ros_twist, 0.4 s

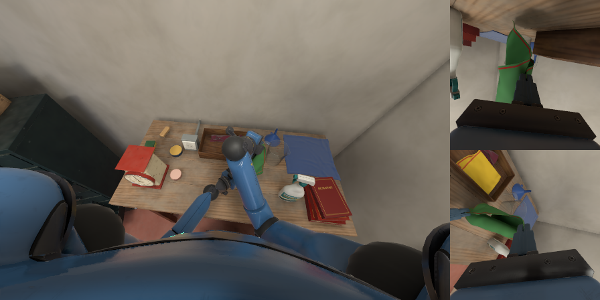R 493 -91 367, 62 -45 -65, 57 -31 76, 2. L 477 -49 136, 71 -67 -21, 69 73 0, 2. Base. Camera 101 8 879, 55 7 -83, 12 -99 0

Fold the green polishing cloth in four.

right_twist: {linear: {x: 0.000, y: 0.003, z: -0.001}, angular: {x: 0.03, y: 0.01, z: 0.05}}
right_gripper: {position: 0.001}
left_twist: {linear: {x: 0.003, y: 0.016, z: 0.003}, angular: {x: 0.07, y: 0.01, z: -0.01}}
left_gripper: {position: 0.000}
cmd_vel: {linear: {x: 0.000, y: 0.000}, angular: {z: 0.000}}
